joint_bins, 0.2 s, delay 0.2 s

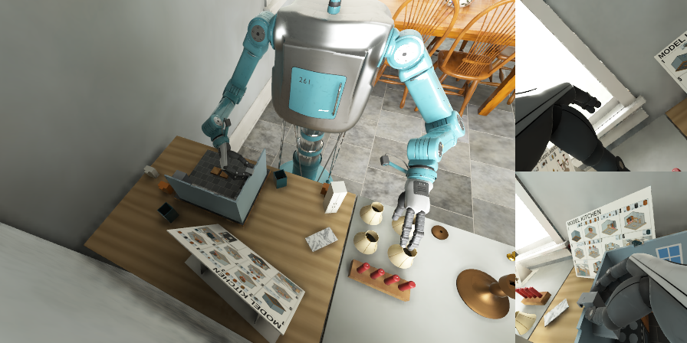R joints 10 27 -8 103 73 -55 34, 468 -142 204, -6 91 -41, 99 -1 -16, 15, tips 15 31 124, 24 61 125, 7 62 125. L joints 16 47 -7 119 16 -57 37, 546 359 303, 52 5 -85, -85 -9 -52, 96, tips 15 12 123, 21 -106 124, 4 -106 125. Torso joints 390. Base. Camera 885 132 917, -50 -27 -82, -40 91 -6

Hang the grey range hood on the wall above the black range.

128 127 128 125 129 129 125 1 128 128 128 128 128 128 128 128 128 128 128 128 128 128 128 128 255 128 128 128 128 128 128 128 128 128 128 128 128 128
